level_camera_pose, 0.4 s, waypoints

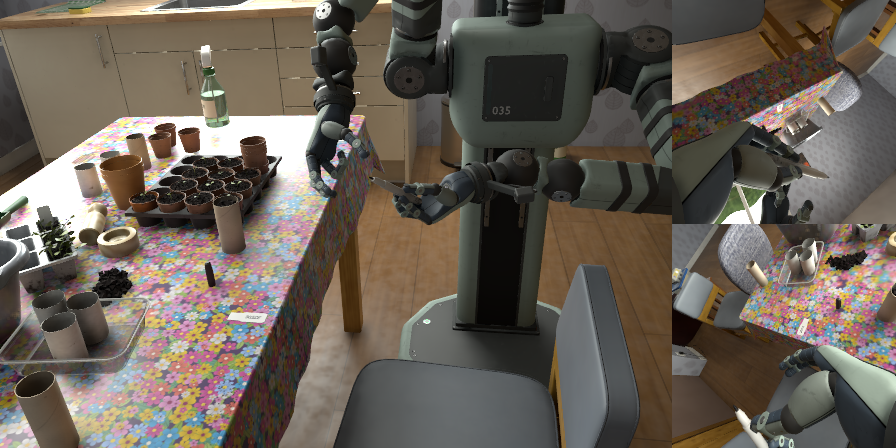R -11 340 776, 46 36 -81, -71 70 -10, 62, tips 13 1 104, 20 76 106, 5 77 105, -8 34 55. L 76 377 765, -74 -54 -40, 59 -81 0, 3, tips 13 -31 105, 20 -45 106, 5 -48 106, -9 -36 49. Camera 548, -3 48 88, 100 7 0
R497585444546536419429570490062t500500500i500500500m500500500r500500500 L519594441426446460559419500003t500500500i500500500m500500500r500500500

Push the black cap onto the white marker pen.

R482590446547561436416554490032t500517500i500487499m500483500 L519594441425446461558419500000t501491497i499503499m500504498
